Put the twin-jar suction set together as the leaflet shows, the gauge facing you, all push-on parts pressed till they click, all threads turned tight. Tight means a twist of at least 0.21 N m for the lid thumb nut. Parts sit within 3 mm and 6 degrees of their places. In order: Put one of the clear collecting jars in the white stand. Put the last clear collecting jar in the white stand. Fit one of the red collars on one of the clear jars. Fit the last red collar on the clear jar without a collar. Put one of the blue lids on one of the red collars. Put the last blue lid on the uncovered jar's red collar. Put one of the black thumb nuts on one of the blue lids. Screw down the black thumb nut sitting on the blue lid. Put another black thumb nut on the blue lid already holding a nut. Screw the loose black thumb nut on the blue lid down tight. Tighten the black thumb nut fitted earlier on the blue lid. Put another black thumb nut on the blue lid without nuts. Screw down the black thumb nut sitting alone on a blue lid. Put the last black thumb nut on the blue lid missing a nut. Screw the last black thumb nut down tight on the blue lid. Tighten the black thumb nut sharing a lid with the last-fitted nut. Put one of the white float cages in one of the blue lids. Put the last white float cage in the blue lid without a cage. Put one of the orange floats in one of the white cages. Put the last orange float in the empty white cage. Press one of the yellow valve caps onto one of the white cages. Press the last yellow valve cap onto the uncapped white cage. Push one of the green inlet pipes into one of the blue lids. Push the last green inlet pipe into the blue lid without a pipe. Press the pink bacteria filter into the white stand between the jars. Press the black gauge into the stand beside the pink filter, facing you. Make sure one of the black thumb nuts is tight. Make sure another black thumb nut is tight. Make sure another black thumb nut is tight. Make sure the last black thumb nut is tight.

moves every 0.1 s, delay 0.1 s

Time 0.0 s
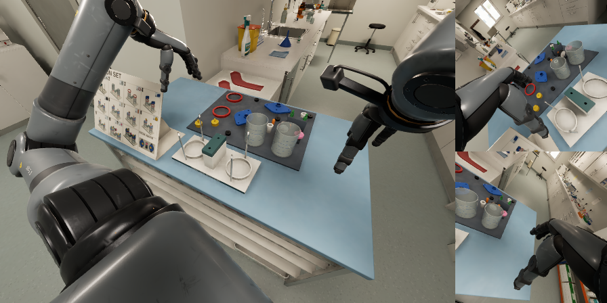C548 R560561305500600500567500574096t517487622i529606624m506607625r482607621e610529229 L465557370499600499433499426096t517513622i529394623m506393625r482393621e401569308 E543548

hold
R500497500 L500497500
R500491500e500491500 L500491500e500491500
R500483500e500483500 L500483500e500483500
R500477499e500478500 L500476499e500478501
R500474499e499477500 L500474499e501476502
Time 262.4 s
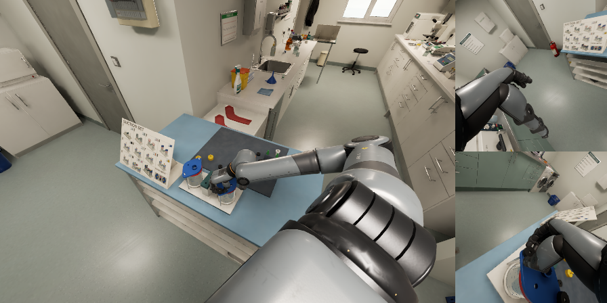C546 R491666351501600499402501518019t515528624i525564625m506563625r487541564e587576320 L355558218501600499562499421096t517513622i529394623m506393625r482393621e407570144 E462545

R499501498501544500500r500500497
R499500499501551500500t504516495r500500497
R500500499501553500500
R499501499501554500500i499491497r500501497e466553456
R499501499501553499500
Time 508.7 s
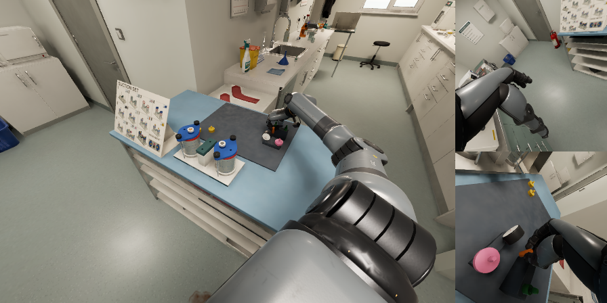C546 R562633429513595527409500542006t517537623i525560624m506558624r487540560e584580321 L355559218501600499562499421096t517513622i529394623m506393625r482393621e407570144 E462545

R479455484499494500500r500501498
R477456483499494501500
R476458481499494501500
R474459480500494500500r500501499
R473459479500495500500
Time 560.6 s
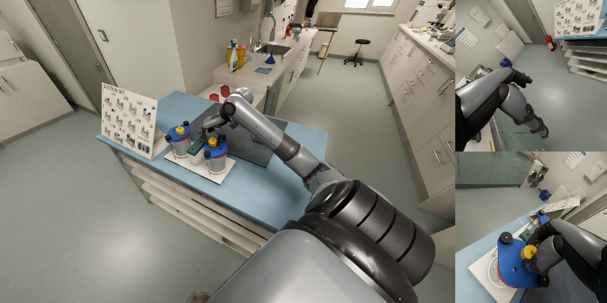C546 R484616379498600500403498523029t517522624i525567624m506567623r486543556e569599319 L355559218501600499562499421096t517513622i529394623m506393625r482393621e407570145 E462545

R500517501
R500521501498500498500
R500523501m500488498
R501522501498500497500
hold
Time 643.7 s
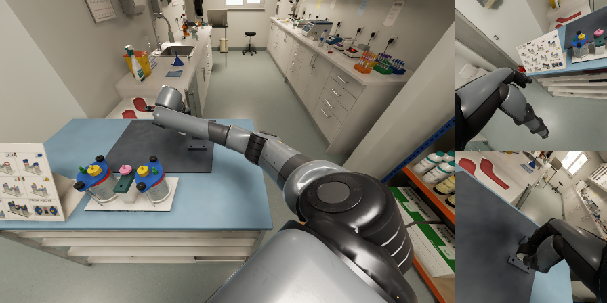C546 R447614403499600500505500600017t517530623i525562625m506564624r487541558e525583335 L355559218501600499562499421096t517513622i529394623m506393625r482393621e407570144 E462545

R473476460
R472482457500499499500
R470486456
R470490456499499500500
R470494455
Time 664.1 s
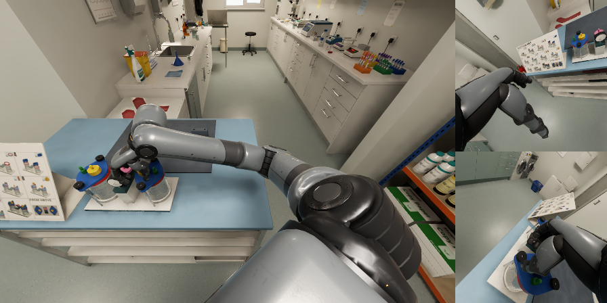C546 R428608326500600500400500490038t517519623i526574624m506574625r487540567e534594331 L355559218501600499562499421096t517513622i529394623m506393625r482393621e407570144 E462545

R500501500t500501500i500499500m500499500
R500506500t500504500m500498500r500500499
R500512500t500501500m500499500r500501500
R500514500t500504499m500498499r500500499
R500514500t500499500m500501500r500500501
R501513500m500501500
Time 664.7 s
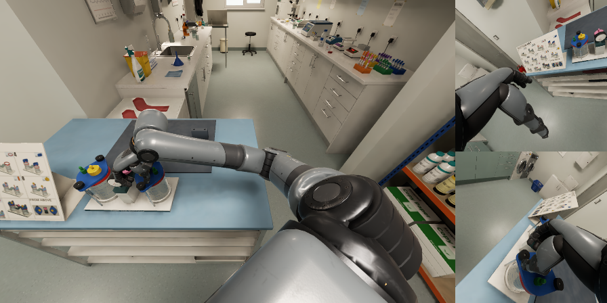C546 R427612326500600500400500490035t517522623i526573624m506572624r487541566e535595330 L355559218501600499562499421096t517513622i529394623m506393625r482393621e407570144 E462545

R501511500
R500506500
R500502500
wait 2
Rt500505500i500497500m500495500
hold
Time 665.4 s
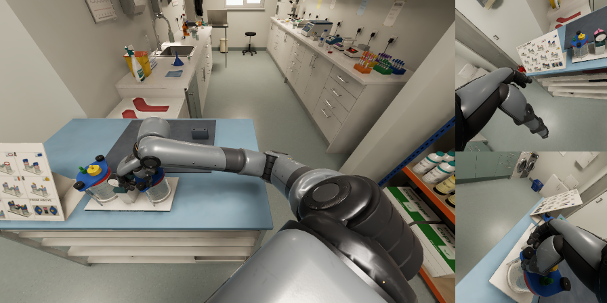C546 R427617326500600500400500490036t517521623i526573624m506573624r487540567e536597329 L355559218501600499562499421096t517513622i529394623m506393625r482393621e407570144 E462545

Ri500497500
R500500500500501501500t500504500i500497500m500495500
Ri500497500m500495500
R500500500500501500500t499500500i500497500m500495500
R500500500500502500500t500498500i500497500m500495500
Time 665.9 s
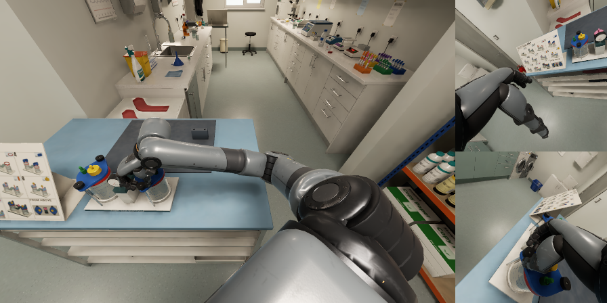C546 R427617326499600500400499491024t517526624i525568624m506566624r487540567e536597328 L355559218501600499562499421096t517513622i529394623m506393625r482393621e407570144 E462545

R500501500500503500500i500497501m500500499
R500501499500506500500i500497501m500501500
R501500499500510500500i500496500
R501499500500512500500i499494499
R500500500500513500500t500506499i500496499m500497499r500500499
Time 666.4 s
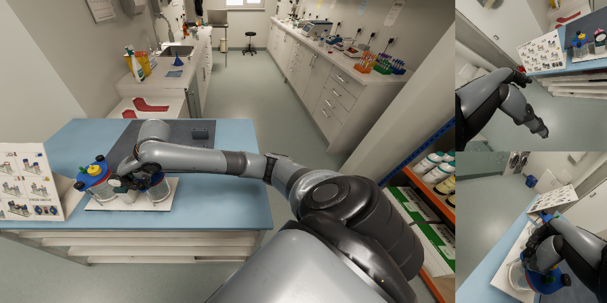C546 R427617326499600500400499501024t517524624i525565625m506565625r487540567e536598328 L355559218501600499562499421096t517513622i529394623m506393625r482393621e407570144 E462545

R500500500500513500500t501518496i499490497m500491497r500500497
R501500501500513500500t503529490i499485495m500486494
R501500501501513500500t503523492i499487495m500489495r500500497
R501499501501512500500t504522493r500500497
R500499502500509500500t505524492i499486495m500488495r500500497
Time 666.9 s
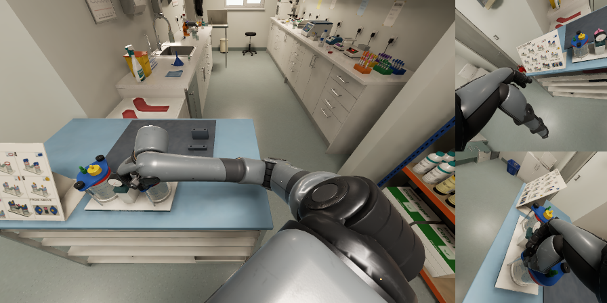C546 R427617326499600500403499525018t515528623i525562625m506563624r487540564e535601326 L355559218501600499562499421096t517513622i529394623m506393625r482393621e407570145 E462545

R500499502500506500500t507527490i499485495m500486494r500500497
R501499502500505500500t508530489r500500497
R501499502500505500500i499484494
R501499502500505500500t509529489r500501497
R501499502500505500500
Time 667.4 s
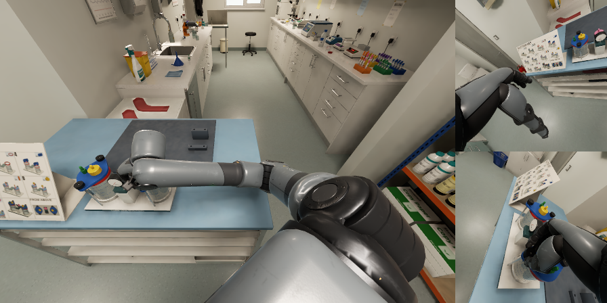C546 R427617326499600500407499536018t513528623i525562625m506563624r487540560e534602324 L355559218501600499562499421096t517513622i529394623m506393625r482393621e407570145 E462545

R501499502501505500500
R501500501500499500500t511529489r500501499
hold
hold
hold
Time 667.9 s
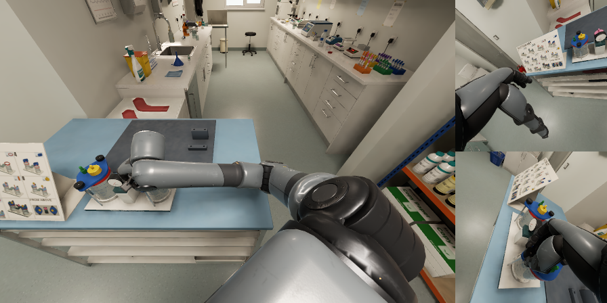C546 R427617325499600499408499538018t513528623i525562625m506563624r487542557e534603324 L355559218501600499562499421096t517513622i529394623m506393625r482393621e407570145 E462545

hold
Rt508520494i499489496m500491496
Rt502505499i500497499m500498499
Rt500499500i500501500m500501500
Rt500499500i500501500m500501500
Rt500498500i500501500m500502500
Rt500498500i500502500m500502500
Rt501494500i501507500m500506500r500499502
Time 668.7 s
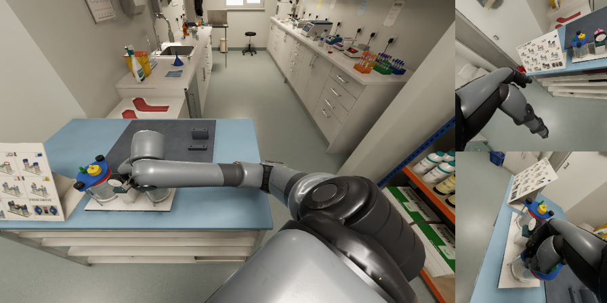C546 R427617326499600500408500539023t513526623i525565625m506566624r487542557e534603324 L355559218501600499562499421096t517513622i529394623m506393625r482393621e407570144 E462545

Rt502493500i501511499m500508500r500499505
Rt503495500i501508499r500499505
Ri500503500r500499506
Rr500499505
hold
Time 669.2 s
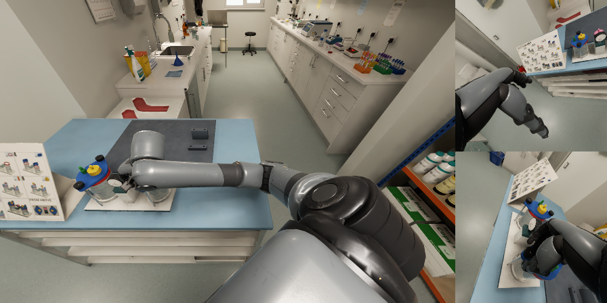C546 R427617326499600500408500539038t516520623i526575624m506574624r487541563e534603324 L355559218501600499562499421096t517513622i529394623m506393625r482393621e407570144 E462545

R500499499r500500502
hold
R500495500r500500501
R500487500
R500481500
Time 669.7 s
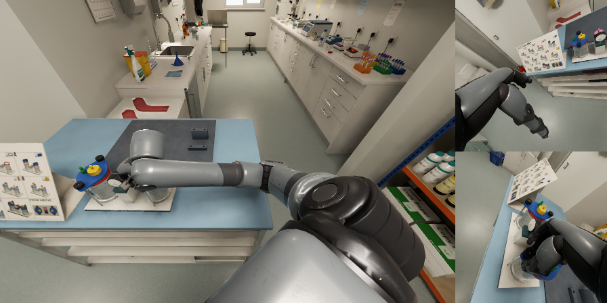C546 R427615326499600500408500539038t516519623i526574625m506574624r487540567e534602324 L355559218501600499562499421096t517513622i529394623m506393625r482393621e407570144 E462545

R500481500
R500484500
R500491500
hold
hold
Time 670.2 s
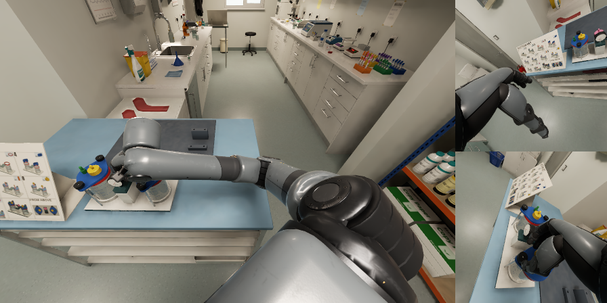C546 R427608325499600500408500539038t516519623i526574625m506574624r487540567e531600326 L355559218501600499562499421096t517513622i529394623m506393625r482393621e407570144 E462545

hold
B501500506
B503500520
L500500499 B505500539
R498500499 B508500556
B509501566
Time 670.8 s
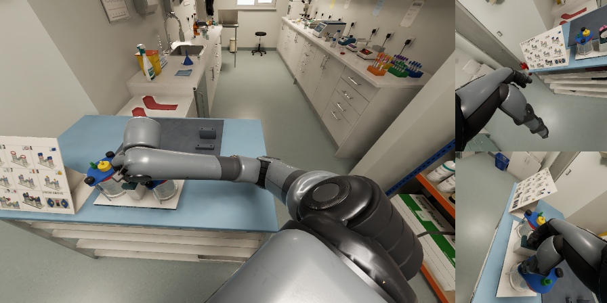C546 R427608325499600499408499539038t516519623i526574625m506574624r487540567e533600325 L355558218500600499562499422096t517513622i529394623m506393625r482393621e405570146 E462545

L499501498 B510501571
R500500499 L500500498 B510501571
B509501564
L501499501 B508501552
B506500535
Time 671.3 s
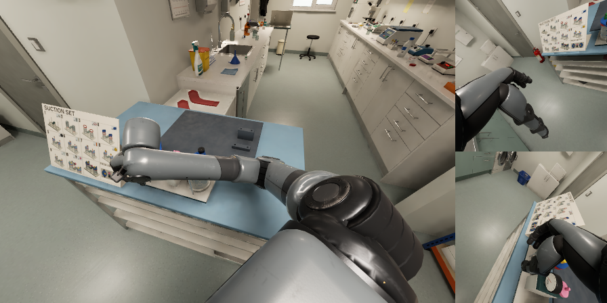C546 R427608325499600500408500539038t516519623i526574625m506574624r487540567e533600325 L356559217501600499562499421096t517513622i529394623m506393625r482393621e406571146 E462545

R501500501 B503500516
R502500502 L501499503
hold
hold
hold
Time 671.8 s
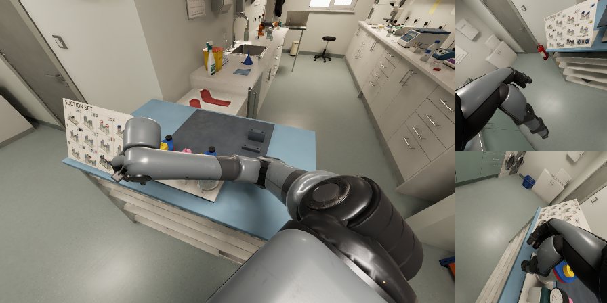C546 R427608326499600500408500539038t516519623i526574625m506574624r487540567e530600326 L355558218501600499562499421096t517513622i529394623m506393625r482393621e407570144 E462545

L499501499
hold
hold
hold
R499496516
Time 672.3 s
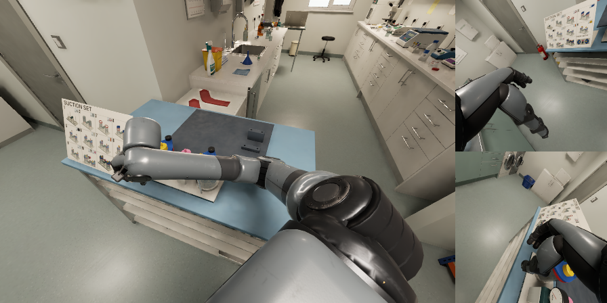C546 R427608326499600500408500539038t516519623i526574625m506574624r487540567e531600326 L355559218501600499562499421096t517513622i529394623m506393625r482393621e407570145 E462545

R497492532500501500500
R496490544
R496491551500502500500
R497493553
R497498549501501500500
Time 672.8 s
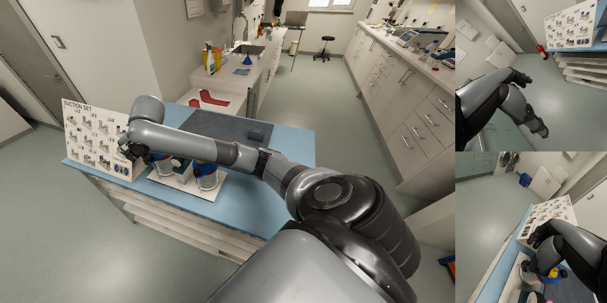C546 R425604346500600499409500541038t516519623i526574625m506574624r487540567e530595330 L355559218501600499562499421096t517513622i529394623m506393625r482393621e407570144 E462545

R498507536501501500500
R499514521
R499511508
R500504501
hold
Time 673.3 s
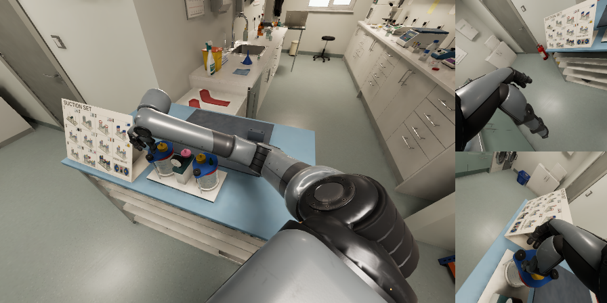C546 R424608360500600500409500541038t516519623i526574625m506574624r487540567e528592331 L355559218501600499562499421096t517513622i529394623m506393625r482393621e407570144 E462545

R500500500500501500500
hold
R500500500
R500501500t501501501i500499500m500499500
R499506499t501503500i500498500m500498500r500500499
R497512499t500501500i500499500m500499500r500501500
